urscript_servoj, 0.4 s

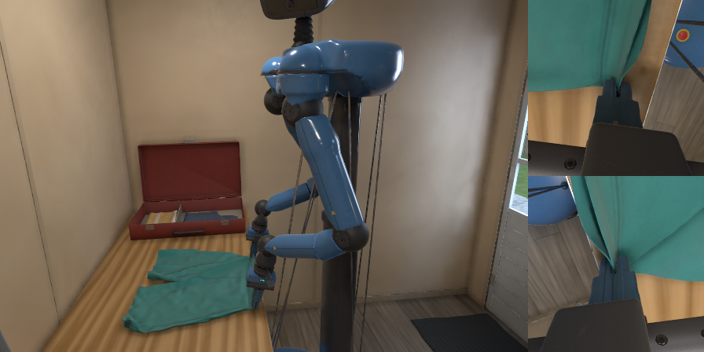R joints 12 -41 108 3 -54 -100, 198 -230 27, 23 0 -97, 97 -5 23, 4. L joints -47 -32 105 -11 -64 -42, 219 120 26, 23 0 -97, -97 5 -23, 3. Torso joints 837. Base. Camera 297 1166 785, -11 -96 -27, -99 12 -2
servoj([0.2073, -0.7144, 1.8837, 0.0560, -0.9447, -1.7516]) # right
rq_move(244) # right
servoj([-0.8225, -0.5618, 1.8293, -0.1848, -1.1150, -0.7314]) # left
rq_move(247) # left
set_torso([0.837])
set_base([0.000, 0.000, 0.0000])

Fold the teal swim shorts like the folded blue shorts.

servoj([0.2018, -0.7124, 1.8795, 0.0441, -0.9472, -1.7414]) # right
rq_move(255) # right
servoj([-0.8260, -0.5595, 1.8246, -0.1830, -1.1208, -0.7269]) # left
rq_move(254) # left
set_base([0.000, 0.000, 0.0001])
